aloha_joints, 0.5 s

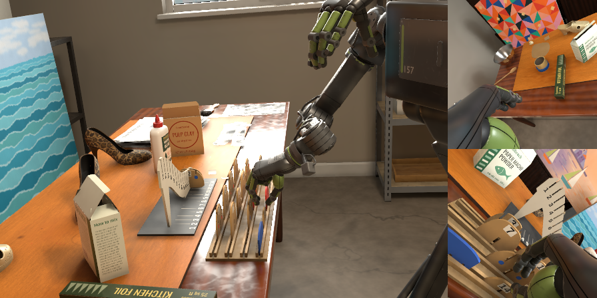R joints 28 25 -59 109 -15 -109 75, 443 -175 80, 8 -29 -95, 85 -48 21, 13, tips 15 33 124, 24 61 125, 6 61 125, -10 40 66, -21 39 60. L joints 115 50 -76 114 85 -98 63, 444 186 483, 0 0 -100, -100 0 0, 96, tips 15 12 123, 21 -106 124, 4 -106 125, -13 -107 122, -28 -104 102. Torso joints 455. Base. Camera 967 943 625, -34 -89 -31, -92 38 -8
[2.000, 0.865, -1.319, 1.982, 1.476, -1.705, 1.094, 1.00, 0.015, 0.012, 0.123, 0.021, -0.106, 0.124, 0.004, -0.106, 0.125, -0.013, -0.107, 0.122, -0.028, -0.104, 0.102, 0.484, 0.428, -1.029, 1.909, -0.266, -1.898, 1.315, 0.14, 0.015, 0.033, 0.124, 0.024, 0.061, 0.125, 0.006, 0.061, 0.125, -0.010, 0.040, 0.066, -0.021, 0.039, 0.060, 0.455, 0.000, 0.000, 0.000]

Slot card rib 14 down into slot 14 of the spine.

[2.000, 0.865, -1.319, 1.982, 1.476, -1.704, 1.093, 1.00, 0.015, 0.012, 0.123, 0.021, -0.106, 0.124, 0.004, -0.106, 0.125, -0.013, -0.107, 0.122, -0.028, -0.104, 0.102, 0.480, 0.423, -1.034, 1.896, -0.277, -1.891, 1.325, 0.14, 0.015, 0.033, 0.124, 0.024, 0.061, 0.125, 0.007, 0.061, 0.125, -0.010, 0.040, 0.066, -0.021, 0.039, 0.060, 0.455, 0.000, 0.000, 0.000]
